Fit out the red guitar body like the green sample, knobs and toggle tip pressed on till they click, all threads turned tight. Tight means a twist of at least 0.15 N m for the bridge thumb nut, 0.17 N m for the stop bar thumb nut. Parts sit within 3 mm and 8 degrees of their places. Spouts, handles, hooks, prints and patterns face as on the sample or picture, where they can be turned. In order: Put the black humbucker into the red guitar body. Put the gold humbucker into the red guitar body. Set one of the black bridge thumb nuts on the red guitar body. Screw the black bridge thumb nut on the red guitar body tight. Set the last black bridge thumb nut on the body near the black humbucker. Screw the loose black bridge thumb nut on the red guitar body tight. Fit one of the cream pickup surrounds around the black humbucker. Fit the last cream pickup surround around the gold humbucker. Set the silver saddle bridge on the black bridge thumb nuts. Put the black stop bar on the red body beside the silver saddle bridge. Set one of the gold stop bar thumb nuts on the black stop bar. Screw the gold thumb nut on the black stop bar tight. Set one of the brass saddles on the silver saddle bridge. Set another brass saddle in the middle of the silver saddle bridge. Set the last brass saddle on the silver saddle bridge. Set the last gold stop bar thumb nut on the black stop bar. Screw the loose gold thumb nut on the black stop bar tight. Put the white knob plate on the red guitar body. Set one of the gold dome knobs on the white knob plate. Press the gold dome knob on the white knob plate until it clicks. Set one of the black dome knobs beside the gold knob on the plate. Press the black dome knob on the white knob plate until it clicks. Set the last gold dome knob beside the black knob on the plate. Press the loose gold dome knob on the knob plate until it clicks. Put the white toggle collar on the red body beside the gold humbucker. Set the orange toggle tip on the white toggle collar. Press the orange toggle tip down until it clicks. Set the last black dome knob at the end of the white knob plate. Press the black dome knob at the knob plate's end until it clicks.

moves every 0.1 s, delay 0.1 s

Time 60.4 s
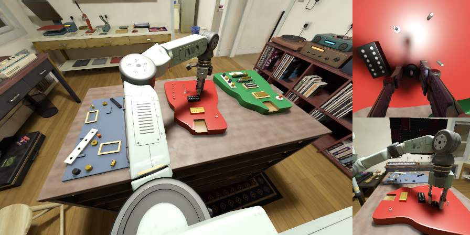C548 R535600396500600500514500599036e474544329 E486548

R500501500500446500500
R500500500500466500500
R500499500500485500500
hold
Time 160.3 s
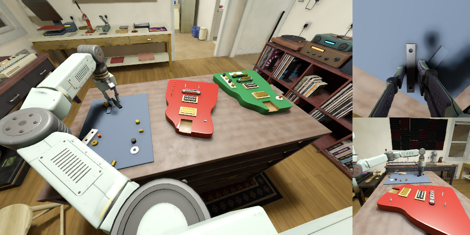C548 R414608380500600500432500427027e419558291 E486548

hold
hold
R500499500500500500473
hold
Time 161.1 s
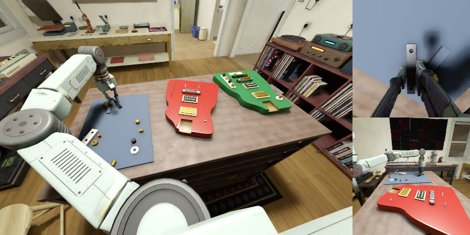C548 R414609380500600500432500427017e419559291 E486548

hold
hold
R500497500
R501492500
R504481501
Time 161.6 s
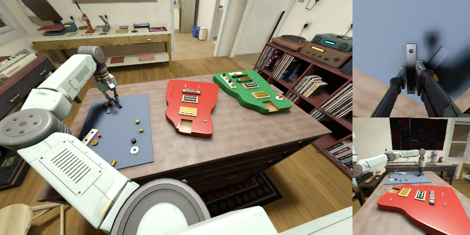C548 R414609380500600500432500427017e419559291 E486548

R510471503500499500500
R524466506500496500500
R539466510500494500500
R549474512500493500500
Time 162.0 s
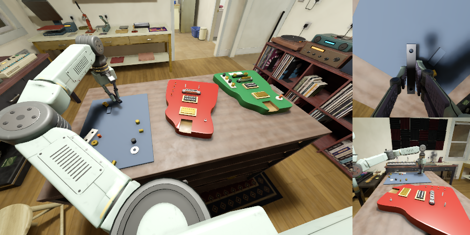C548 R418598382500600500434500425017e422553293 E486548

R552485513500493500500
R553494513500493499500
R553498513500492499500
R554500513500492499500
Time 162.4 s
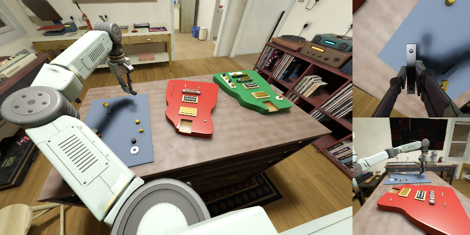C548 R439591387500600500442500419017e428549299 E486548

R552500513500493500500
R553500513500493500500
R553500513500492500500
R554500514500492500500
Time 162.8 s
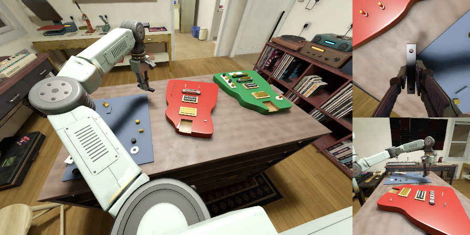C548 R462591392500600500451500413017e436547308 E486548

R553499514501493500500
R554499514501493499500
R552500513500492499500
R552500513500492500500
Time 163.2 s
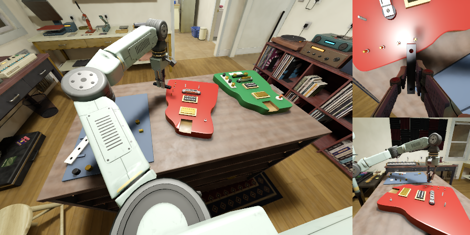C548 R484591398500600500461500408017e447546317 E486548

R554500513501492500500
R553500513501493500500
R552500513500493500500
R549500513500493500500
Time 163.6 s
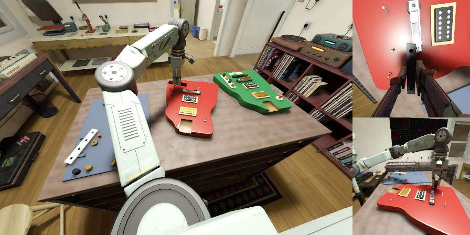C548 R506591403500600500472500404017e463547326 E486548

R547499511501493500500
R532500507501496500500
R517500504501498499500
R506500502
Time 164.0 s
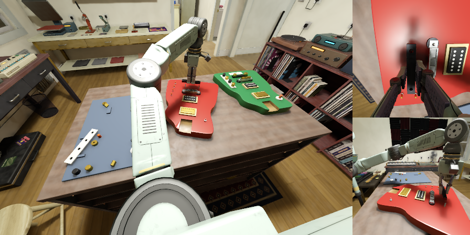C548 R524591408499600500480500402017e479548332 E486548

hold
R500499500500500500500
hold
hold
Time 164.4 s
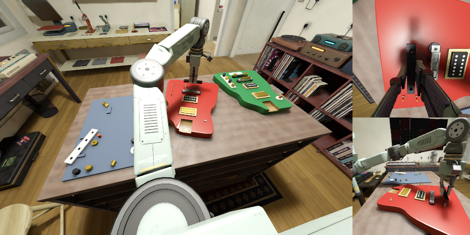C548 R526591408500600500481500402017e480548332 E486548

hold
R500502501
R500505501
R499509501
R499511501
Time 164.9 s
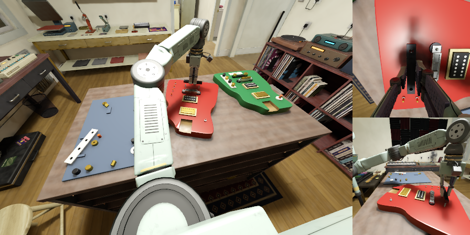C548 R526592408500600500481500402017e480548332 E486548

R499512501
R500514500
R500515500
R500513500
